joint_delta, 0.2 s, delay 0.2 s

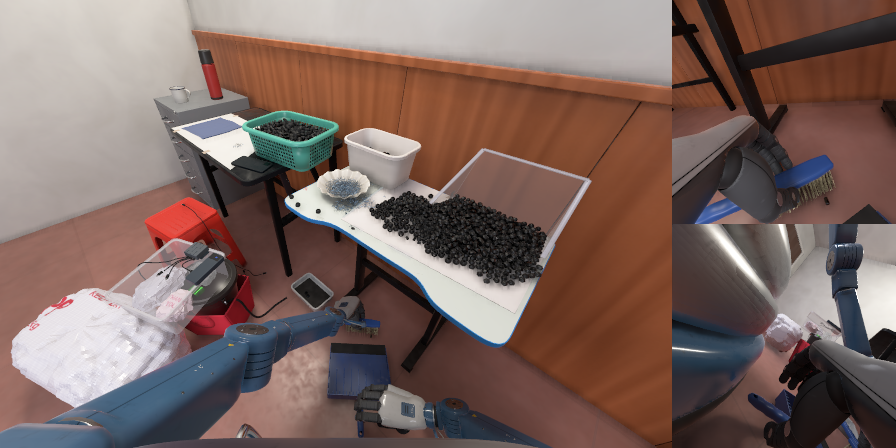R joints 2 40 -57 78 -35 37 44, 375 -117 101, 14 51 -85, 15 84 53, 70, tips 21 21 177, 30 112 178, 6 112 178, -18 113 173, -39 116 156. L joints 42 -4 -99 25 -19 -6 124, 752 -112 64, 1 -37 -93, -98 16 -7, 30, tips 21 -37 177, 30 -88 178, 5 -88 178, -18 -87 173, -40 -85 155. Torso joints 37. Head 0 40. Camera 140 -2 1160, 76 0 -65, 0 -100 0

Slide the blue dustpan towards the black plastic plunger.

R500499501497501503498499t500500500i500500500m500500500r500500500l500499500 L499498501498500500500485t499467489i499520493m501508497r501504499l500503499
